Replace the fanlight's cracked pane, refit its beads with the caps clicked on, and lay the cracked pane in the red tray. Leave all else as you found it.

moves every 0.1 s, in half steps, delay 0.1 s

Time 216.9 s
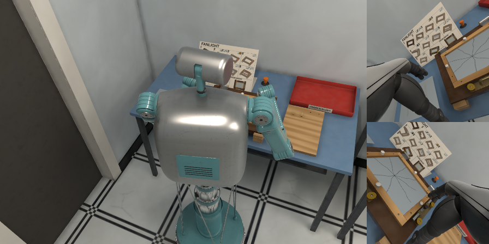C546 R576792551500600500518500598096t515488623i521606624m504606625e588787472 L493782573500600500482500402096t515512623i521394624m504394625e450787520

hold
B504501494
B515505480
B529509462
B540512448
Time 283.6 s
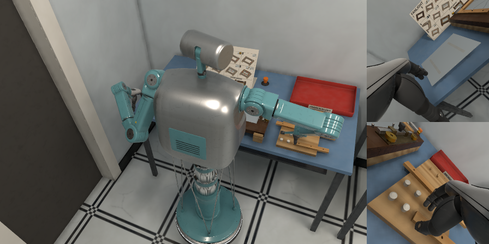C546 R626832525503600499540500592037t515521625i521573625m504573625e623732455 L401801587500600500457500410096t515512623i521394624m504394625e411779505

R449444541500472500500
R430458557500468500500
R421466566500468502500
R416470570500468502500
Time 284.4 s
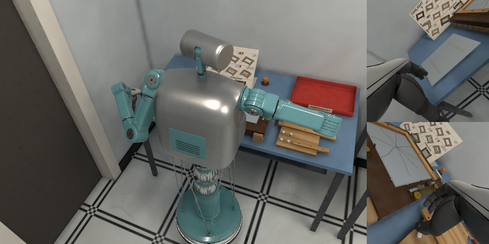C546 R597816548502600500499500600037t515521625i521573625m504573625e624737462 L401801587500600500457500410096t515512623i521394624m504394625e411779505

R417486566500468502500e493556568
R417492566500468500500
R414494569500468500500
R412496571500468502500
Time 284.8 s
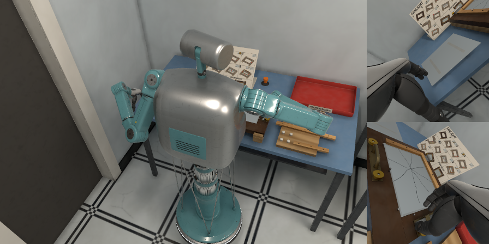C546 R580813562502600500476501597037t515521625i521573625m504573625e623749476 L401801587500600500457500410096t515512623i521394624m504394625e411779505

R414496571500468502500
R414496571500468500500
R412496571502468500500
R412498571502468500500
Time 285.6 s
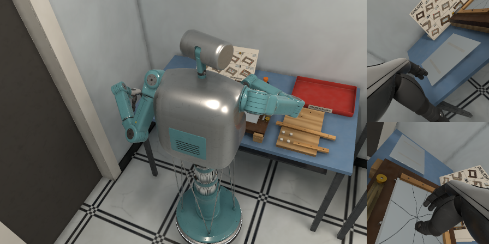C546 R543812592501600500435501576037t515521625i521573625m504573625e607761517 L401801587500600500457500410096t515512623i521394624m504394625e411779505

R412496571502470502500
R412498571500470502500
R416502568500468500500
R434524553502468500500
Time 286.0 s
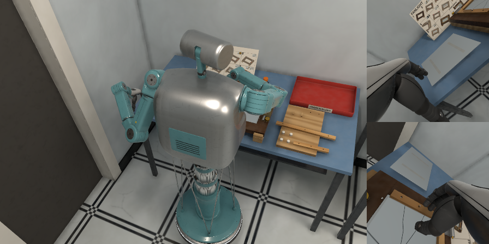C546 R525812607500600499419501559037t515521625i521573625m504573625e590759535 L401801587500600500457500410096t515512623i521394624m504394625e411779505

R456550536502470500500
R480566518502480500500
R495568506502488500500e461506510
R502556500e479502506
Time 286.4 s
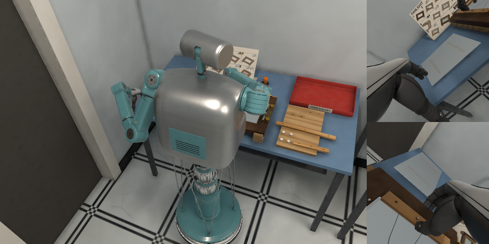C546 R517822613500600500410500544037t515521625i521573625m504573625e573759544 L401801587500600500457500410096t515512623i521394624m504394625e411779505

R502536502e487500505
R500520500500500500500
hold
hold
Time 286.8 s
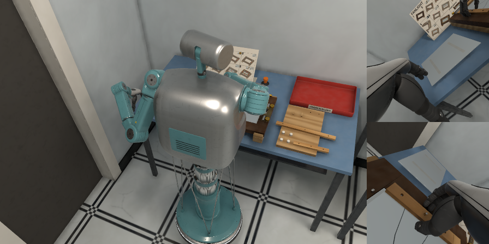C546 R517829614500600500409500542037t515521625i521573625m504573625e569759545 L401801587500600500457500410096t515512623i521394624m504394625e411779505

Rt500504500i500498500m500497500
Rt500507500i500496500m500495500
Ri500496500m500495500
Rt500506500i500496500m500495500
Rt500505500i500496500m500495500
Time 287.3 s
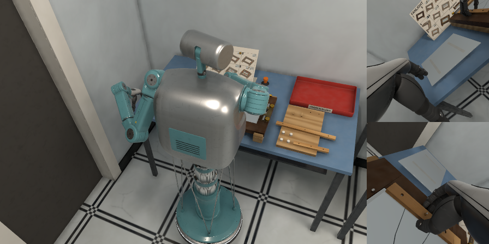C546 R517829613500600500409500542028t515526625i521569625m504568625e569759545 L401801587500600500457500410096t515512623i521394624m504394625e411779505

Rt500505500i500496500m500495500
Rt500500499i500496500m500499500
Ri500495500
Rt500506499i500498500m500498499
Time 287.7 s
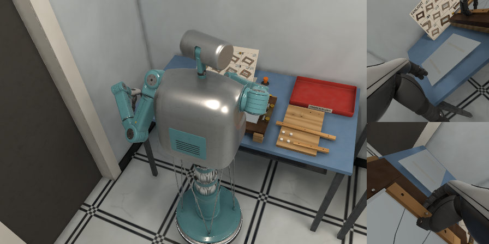C546 R517828613500600500409500542021t515529625i521565625m504565626e569759545 L401801587500600500457500410096t515512623i521394624m504394625e411779505

Rt501515496i500495498m500495498
Rt502522494i500491497m500493498
Rt502523493i499488496m500492497
R500500500
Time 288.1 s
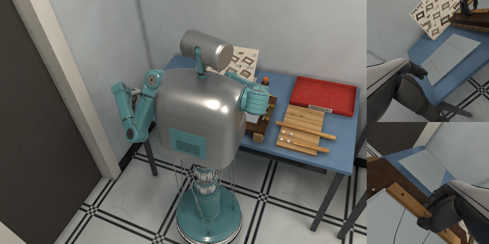C546 R517829613500600500409500542018t515531624i521564625m504565625e569759545 L401801587500600500457500410096t515512623i521394624m504394625e411779505

Rt502521493
R500500500m500491497
hold
R500496500
R500490500
R500480502e514486505
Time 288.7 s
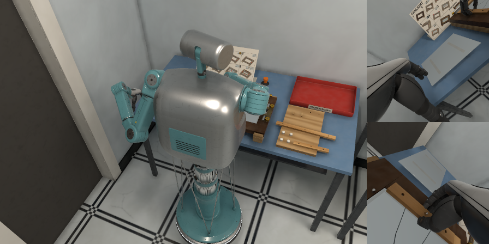C546 R517828613500600500409500542018t515531624i520564625m504565626e570759545 L401801587500600500457500410096t515512623i521394624m504394625e411779505

R500470500
R502450500
R506426499
R521424488500506500500
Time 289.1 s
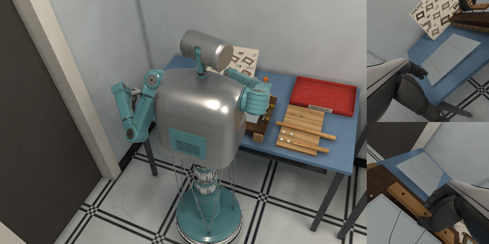C546 R517820613500600500409500542018t515531624i520564625m503564626e574756546 L401801587500600500457500410096t515512623i521394624m504394625e411780505

R543446472498514500500
R567474457498524500500
R584492447500530502500e599494440
R593500441500532502500
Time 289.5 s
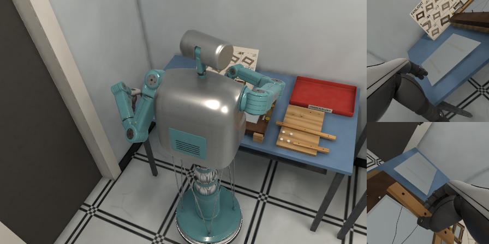C546 R528810607501600500415500553018t515531624i520564625m503564626e589752541 L401801587500600500457500410096t515512623i521394624m504394625e411779505

R597502440500532500500
R597504438498532500500
R597504438498532500500
R597504440498532500500
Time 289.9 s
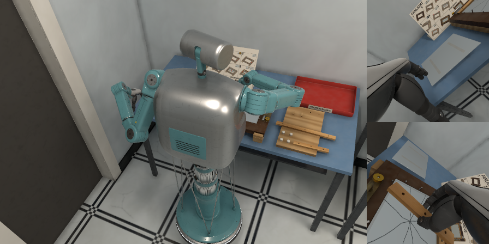C546 R548811594500600500430500572018t515531624i520564625m503564626e608751525 L401801587500600500457500410096t515512623i521394624m504394625e411779505

R597504440500532500500
R597504440500532500500
R597504440500532500500t501520493i500487496
R597502440498532500500e536470409
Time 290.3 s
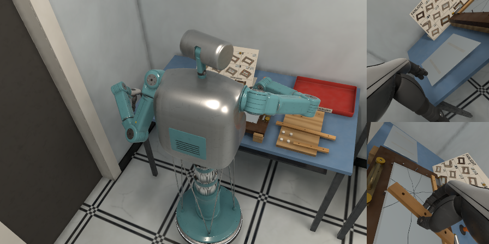C546 R568811582500600501449499586018t515531624i520564625m503564626e619750505 L401801587500600500457500410096t515512623i521394624m504394625e411779505

R597502438498532500500e529464413
R597502440500532500500
R597504440500532500500
R597504440500534500500
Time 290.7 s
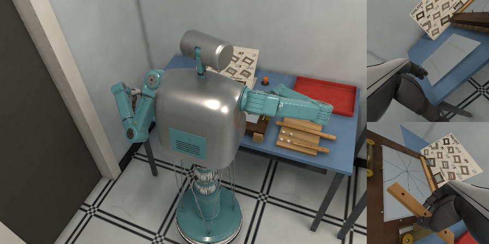C546 R588812569500600501470499595018t515531624i521564625m503564626e625743486 L401801587500600500457500410096t515512623i521394624m504394625e411780505

R597504440498534500500
R597502440498532500500
R597502440500532500500
R597504438500532500500
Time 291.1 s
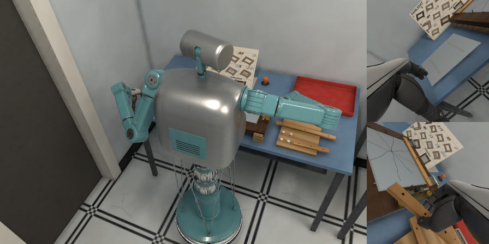C546 R608812556500600500493500600018t515531624i521564625m503564626e626735470 L401801587500600500457500410096t515512623i521394624m504394625e411779505

R597504440500532500500
R597504440500532498500
R597502440500534498500
R597502440498534500500
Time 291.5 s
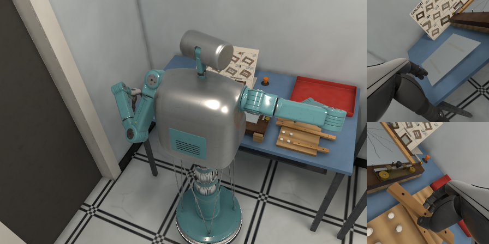C546 R629813543500600500517500599018t515531624i521564625m503564626e625727460 L401801587500600500457500410096t515512623i521394624m504394625e411779505

R597504440498532500500t500520493m501491496
R586516447500528500500
R567538457500522500500
R545564473500516500500
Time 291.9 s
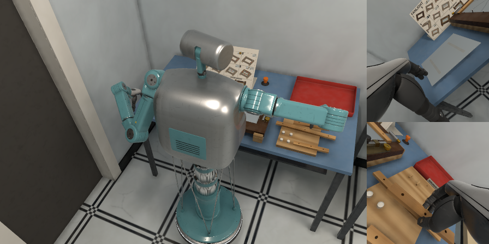C546 R647815532500600500538500593018t514531624i521564625m504564625e624722455 L401801587500600500457500410096t515512623i521394624m504394625e411779505

R521592488
R506598499
R500582500
R500558500
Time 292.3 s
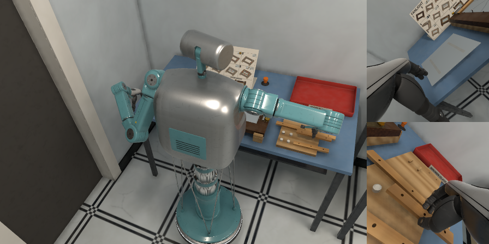C546 R651833529499600500542500591018t514531624i521564625m504564625e625731460 L401801587500600500457500410096t515512623i521394624m504394625e411780505

R500540500
R500522502t501511497i500494498m500496498
R502508500t501500500i500501500m500500501
R500502500t500499500m500501500
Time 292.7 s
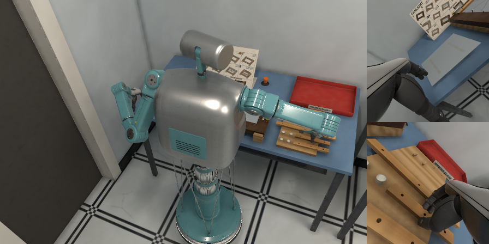C546 R651840529500600500542500591019t514530624i521564625m504564625e624739463 L401801587500600500457500410096t515512623i521394624m504394625e411779505

Rt500499500i500502500m500502500
Rt500499500i500502500m500502500
Rt500498500i500503500m500503500
Rt500491500i500507500m500507500
Rt501493500i500505500m500506500
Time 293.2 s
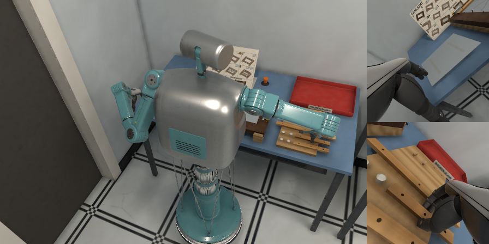C546 R651841529500600500542500591025t514527625i521568625m504568625e624739463 L401801587500600500457500410096t515512623i521394624m504394625e411779505

Ri500504500
hold
hold
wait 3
R500486500
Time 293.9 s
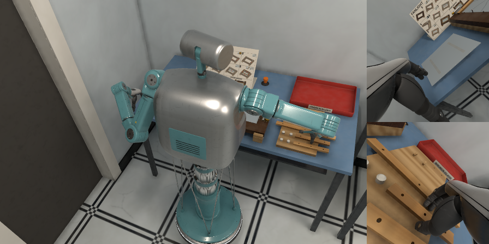C546 R651841529500600500542500591037t515521625i521573625m504573626e624739463 L401801587500600500457500410096t515512623i521394624m504394625e411779505

R500468500
R500442502
R493426507
R469432531
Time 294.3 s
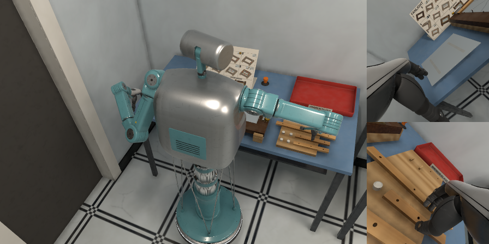C546 R651832530500600500542500591037t515521625i521573625m504573626e624734461 L401801587500600500457500410096t515512623i521394624m504394625e411780505

R442452558
R426468577e506508523
R423476584
R423478584
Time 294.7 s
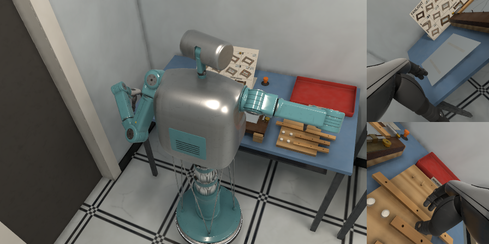C546 R639822542500600500542500591037t515521625i521573625m504573626e625730461 L401801587500600500457500410096t515512623i521394624m504394625e411779505

R421482582
R421478582
R421478584
R421480582
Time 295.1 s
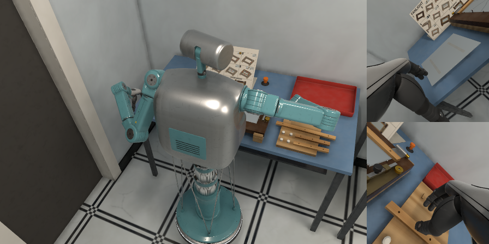C546 R623818559500600500543500591037t515521625i521573625m504573626e626737470 L401801587500600500457500410096t515512623i521394624m504394625e411779505

R421480584
R421482582
R421484584e480536590
R421488584
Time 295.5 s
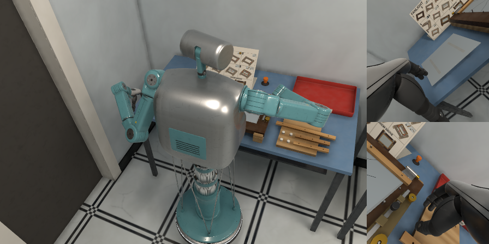C546 R606814576500600500542500591037t515521625i521573625m504573626e624747486 L401801587500600500457500410096t515512623i521394624m504394625e411779505

R421490584
R421494582
R421494584
R421496584e444516595
